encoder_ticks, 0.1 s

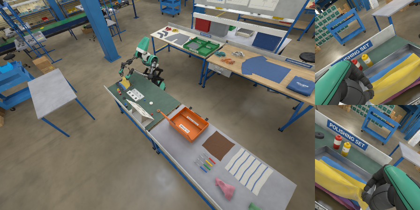R joints 59 33 -38 106 36 -81 43, 608 -109 138, 12 18 -98, 99 5 14, 0, tips 16 42 122, 16 57 124, 7 45 62, -10 43 56, -22 41 51. L joints 61 28 -38 104 34 -84 42, 608 81 153, 12 -18 -98, -99 8 -14, 0, tips 14 -35 124, 17 -49 124, 6 -45 62, -10 -43 56, -22 -42 51. Torso joints 198. Base. Camera 1314 1932 1656, -35 -52 -78, -74 67 -12
2716,2420,1619,3249,2453,1130,2537,0,16,42,122,16,57,124,7,45,62,-10,43,56,-22,41,51,2744,2364,1612,3233,2430,1093,2531,0,14,-35,124,17,-49,124,6,-45,62,-10,-43,56,-22,-42,51,198,0,0,2048

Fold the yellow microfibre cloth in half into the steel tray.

2715,2415,1616,3231,2456,1135,2531,0,17,55,117,19,43,118,7,45,63,-10,43,56,-21,41,51,2737,2363,1611,3218,2437,1103,2520,0,17,-55,117,20,-33,116,6,-45,63,-10,-42,56,-21,-42,51,198,0,0,2048
